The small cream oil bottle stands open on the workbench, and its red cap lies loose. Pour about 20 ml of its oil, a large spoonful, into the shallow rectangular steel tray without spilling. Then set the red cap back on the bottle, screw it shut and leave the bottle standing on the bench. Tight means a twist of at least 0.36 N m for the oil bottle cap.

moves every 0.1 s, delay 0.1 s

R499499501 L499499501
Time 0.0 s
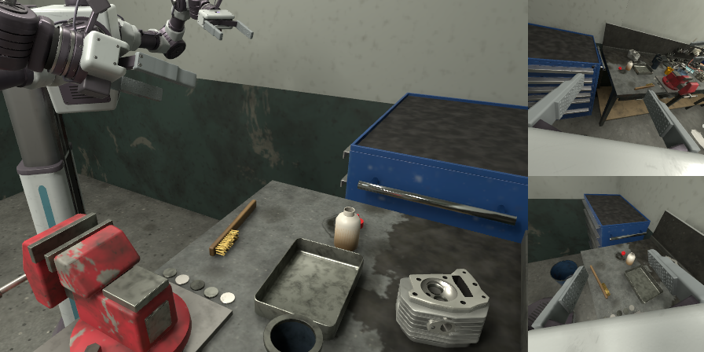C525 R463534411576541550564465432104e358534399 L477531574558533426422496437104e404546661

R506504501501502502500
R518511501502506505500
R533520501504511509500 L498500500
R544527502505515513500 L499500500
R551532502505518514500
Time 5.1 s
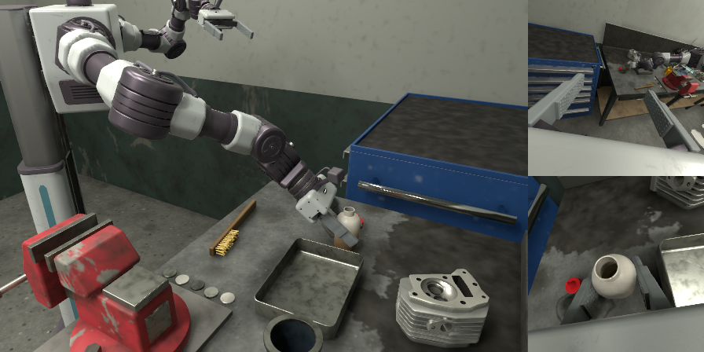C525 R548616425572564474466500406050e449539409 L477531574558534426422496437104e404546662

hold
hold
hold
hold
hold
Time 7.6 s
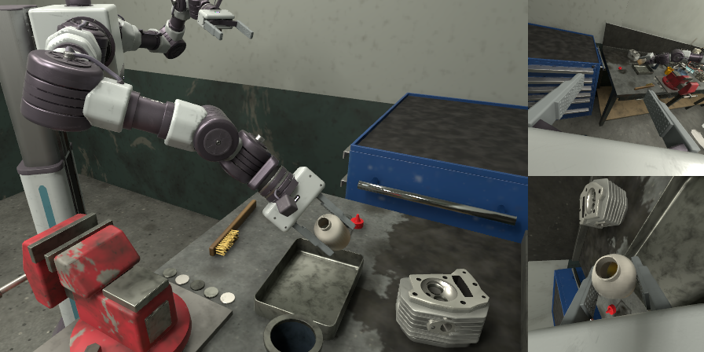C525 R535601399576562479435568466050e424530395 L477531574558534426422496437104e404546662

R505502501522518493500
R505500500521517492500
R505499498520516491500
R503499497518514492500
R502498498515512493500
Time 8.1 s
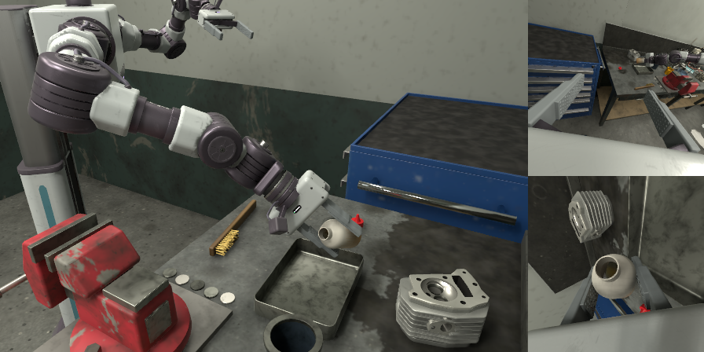C525 R538602399577560479442580513050e426531396 L477531574558534426422496437104e404546662

R502498499511509494500
R501498499507506496500
R500499499503503498500
R499498500501501499500
hold
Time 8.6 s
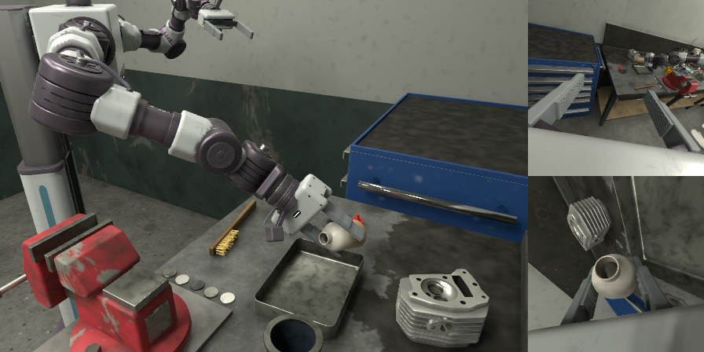C525 R539602398579557478450581531050e427532396 L477531574558534426422496437104e404546662

hold
R498498501500500500500
hold
R499498501
hold
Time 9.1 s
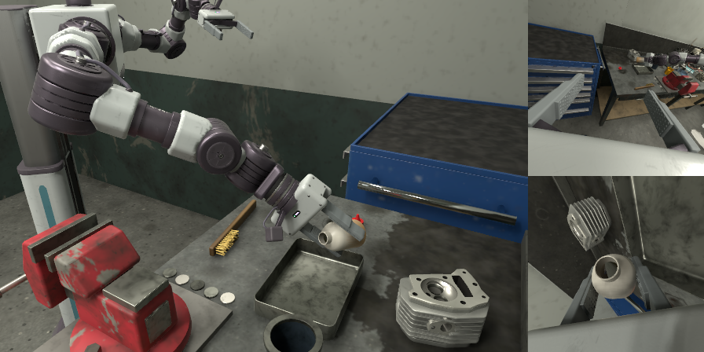C525 R539602398579557478450581531050e427532396 L477531574558534426422496437104e404546662

hold
hold
hold
hold
hold
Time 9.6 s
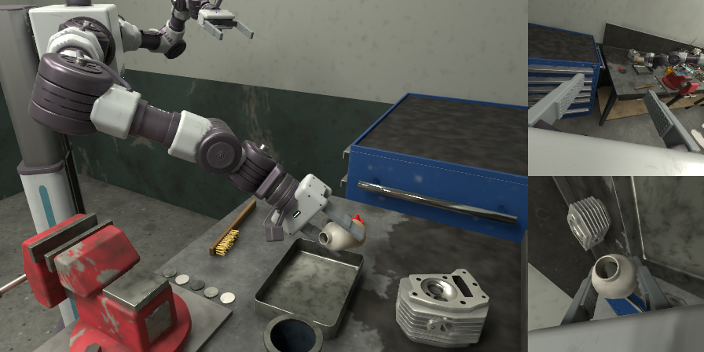C525 R539602398579557478450581531050e427532396 L477531574558534426422496437104e404546662

hold
hold
R499498500502502498500
R500498499505504497500
R500498498508506495500
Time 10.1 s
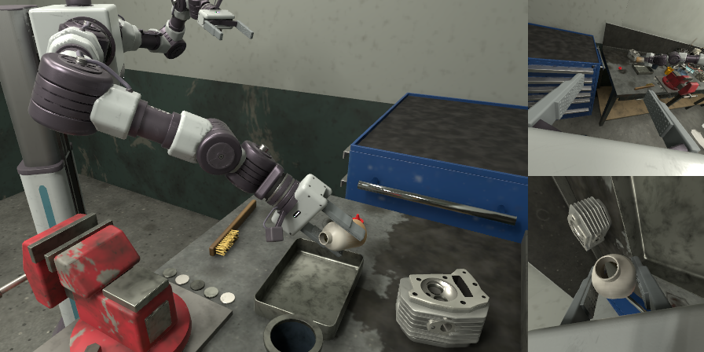C525 R539602398580556478452581533050e427532396 L477531574558534426422496437104e404546662

R501498498510507494500
R500498498510507494500
R500497498509507494500
R500497498508506495500
R500498499506504496500
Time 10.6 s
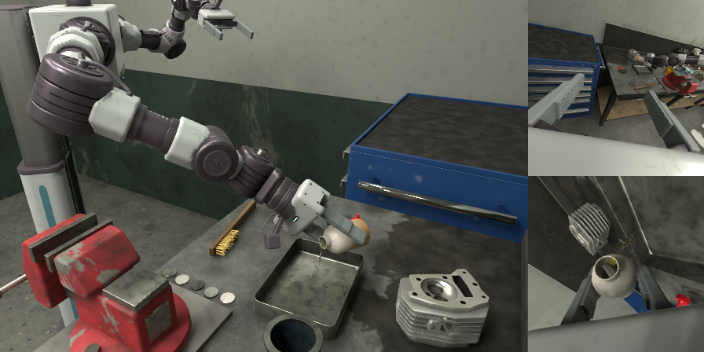C525 R540602396582552477464578551050e427532396 L477531574558534426422496437104e404546662

R500498500503502498500
R499499500501501499500
hold
R498498501
hold
